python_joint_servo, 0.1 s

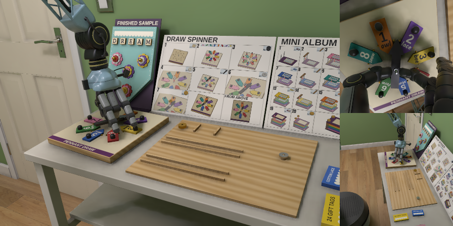R joints -21 59 -25 99 30 33 104, 711 -6 48, -7 -11 -99, -55 -82 13, 14, tips 0 -22 158, 30 108 170, 0 16 160, -30 105 171. Torso joints 637. Camera -135 -589 495, 84 36 -40, 36 -93 -8
arm.servo_j([-0.360, 1.035, -0.438, 1.732, 0.527, 0.571, 1.807])
arm.gripper.move(0.014)
arm.move_thumb(0.000, -0.022, 0.158)
arm.move_index(0.030, 0.108, 0.170)
arm.move_middle(0.000, 0.016, 0.160)
arm.move_ring(-0.030, 0.105, 0.171)
torso.move(0.637)

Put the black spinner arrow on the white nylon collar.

arm.servo_j([-0.359, 1.036, -0.437, 1.732, 0.528, 0.570, 1.807])
arm.gripper.move(0.013)
arm.move_thumb(0.000, -0.023, 0.158)
arm.move_middle(0.000, 0.015, 0.160)
